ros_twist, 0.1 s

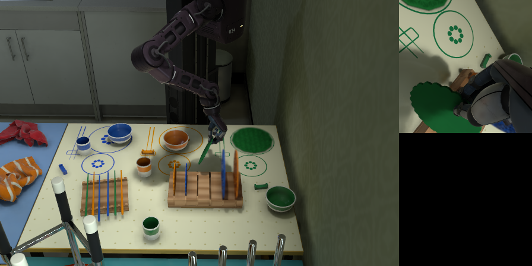R 260 -318 157, -15 -46 -87, 76 51 -40, 0, tips 13 35 104, 19 45 105, 6 44 105, -8 35 48, -18 34 44. Base. Camera 1053 -1333 1177, -51 61 -61, 76 65 1

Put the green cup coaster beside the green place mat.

twist: {linear: {x: 0.106, y: 0.223, z: -0.042}, angular: {x: 0.13, y: 0.51, z: -0.41}}
gripper: {position: 0.000}
thumb: {thumb_x: -0.004, thumb_y: -0.004, thumb_z: 0.012}
index: {index_x: 0.000, index_y: 0.000, index_z: 0.000}
middle: {middle_x: 0.000, middle_y: 0.000, middle_z: 0.000}
ring: {ring_x: 0.000, ring_y: 0.000, ring_z: 0.000}
little: {little_x: 0.000, little_y: 0.000, little_z: 0.000}
cmd_vel: {linear: {x: 0.000, y: 0.000}, angular: {z: 0.00}}
